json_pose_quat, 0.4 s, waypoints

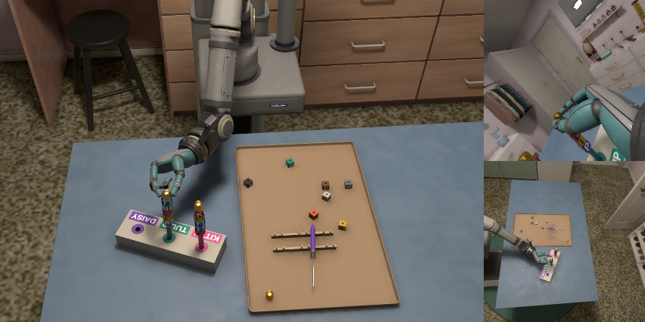R 625 -170 1016, 100 1 -5, 1 -100 0, 5, tips 13 27 105, 13 52 106, 5 37 63. Base. Camera 1371 -81 1852, -70 5 -71, 8 100 0
{"arm": {"position": [0.625, -0.170, 1.016], "rotation": [0.002, -0.724, -0.002, -0.690], "gripper": 0.005, "thumb": [0.013, 0.027, 0.105], "index": [0.013, 0.052, 0.106], "middle": [0.005, 0.037, 0.063]}, "base": [0.000, 0.000, 0.000]}

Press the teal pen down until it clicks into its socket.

{"arm": {"position": [0.629, -0.174, 1.019], "gripper": 0.000, "thumb": [0.013, 0.033, 0.103], "index": [0.014, 0.045, 0.103], "middle": [0.005, 0.037, 0.059]}}
